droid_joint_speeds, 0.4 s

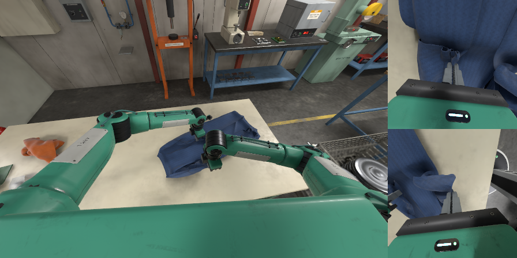R joints 45 33 -73 127 53 -103 162, 379 -95 935, 1 1 -100, -98 -20 -1, 3. L joints 69 6 -99 69 74 -72 1, 599 -49 842, 0 0 -100, -92 -39 0, 4. Torso joints 754. Base. Head -3 52. Camera 132 -5 1538, 62 -3 -79, -5 -100 0

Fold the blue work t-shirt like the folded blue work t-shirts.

[0.00, 0.00, 0.00, 0.00, 0.00, 0.00, 0.00, 0.97, 0.14, 0.08, 0.05, 0.14, 0.09, -0.10, 0.05, 0.96, 0.001, 0.000, 0.000, 0.000, 0.00, 0.00]
